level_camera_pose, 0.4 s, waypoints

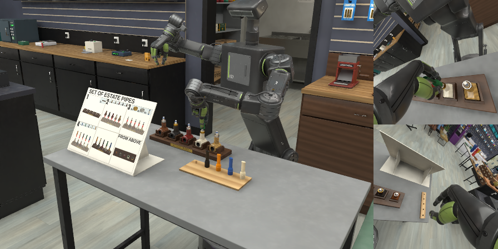R -132 289 1751, 0 100 0, -83 0 -56, 6, tips 15 32 124, 15 62 125, 7 44 74, -10 40 66, -21 39 59. L 75 514 1447, 2 100 6, -22 6 -97, 10, tips 15 -34 124, 24 -59 125, 6 -60 125, -10 -43 56, -22 -42 51. Base. Camera 642, 0 34 94, 100 -1 0
R467572688500600500417500444006t500500500i500500500m500500500r500500500l500500500 L519628612502600506478506403010t500500500i500500500m500500500r500500500l500500500 B500500500

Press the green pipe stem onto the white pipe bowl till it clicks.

L519631612502600506478506403000t501485495i498508497m500508496r500501500l501500500
